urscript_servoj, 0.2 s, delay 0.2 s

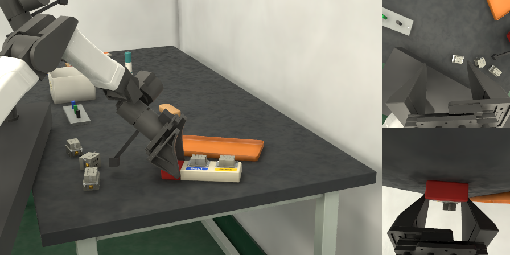R joints 47 53 78 22 134 54, 491 27 16, 73 -24 -64, 31 95 0, 58. L joints 27 -50 131 82 100 -115, 214 301 232, 35 3 -94, 61 -77 20, 75. Camera 388 -1204 559, 10 94 -34, 99 -12 -3
servoj([0.8214, 0.9247, 1.3559, 0.3887, 2.3411, 0.9412]) # right
rq_move(58) # right
servoj([0.4643, -0.8772, 2.2785, 1.4315, 1.7520, -2.0050]) # left
rq_move(0) # left

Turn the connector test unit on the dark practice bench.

servoj([0.8218, 0.9341, 1.3566, 0.3627, 2.3424, 0.9430]) # right
rq_move(1) # right
